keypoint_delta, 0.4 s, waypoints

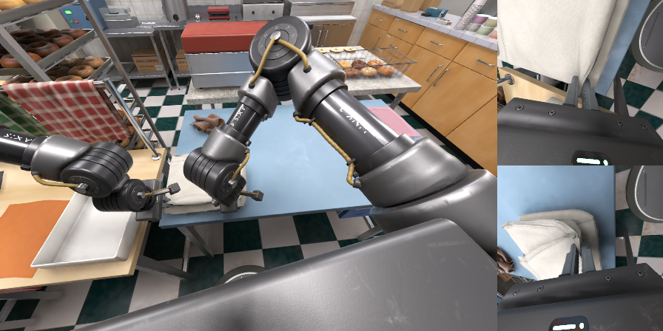R -67 522 270, -7 93 35, 10 35 -93, 7. L -280 521 249, -1 93 36, 10 36 -93, 8. Base. Head -14 52. Camera 1422, 0 78 62, 100 0 0

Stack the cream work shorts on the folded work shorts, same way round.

R499495512501511486507511431 L498496511508512431502511487 B500500500 E503499
